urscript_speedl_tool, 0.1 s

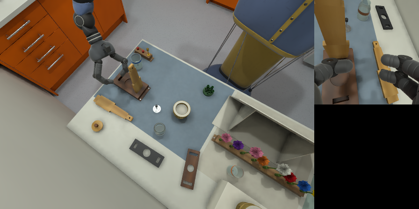R -216 626 347, 33 73 -60, -72 -22 -66, 47, tips 0 -36 158, 15 34 160, -15 34 160. Base. Camera 782, -4 94 33, 100 4 0

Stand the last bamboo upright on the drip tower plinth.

speedl(in_tool([0.000, 0.076, 0.079, 0.01, -0.61, -0.25]), a=5)
rq_move(177)
set_thumb([0.000, 0.000, 0.000])
set_index([0.000, 0.000, 0.000])
set_middle([0.000, 0.000, 0.000])
set_base([0.000, 0.000, 0.00])
